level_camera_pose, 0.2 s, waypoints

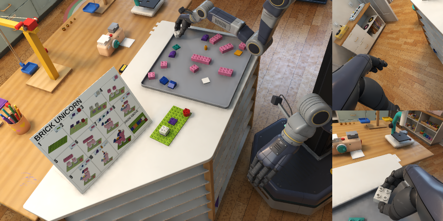R -82 1097 1403, -46 88 -14, -29 0 96, 27, tips 15 26 124, 24 68 125, 7 68 125, -9 40 58, -21 40 52. L 180 903 475, 0 100 0, 87 0 50, 96, tips 15 12 123, 21 -106 124, 4 -106 125, -13 -107 122, -28 -104 102. Base. Camera 1139, -11 78 62, 99 14 0
R480774601454588486471500596027t500500500i500500500m500500500r500500500l500500500 L545726369500600500587500550096t500500500i500500500m500500500r500500500l500500500 B500500500

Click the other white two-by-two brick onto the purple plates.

R479769594454588486471500596012t501513497i500494499m500494498r499501498
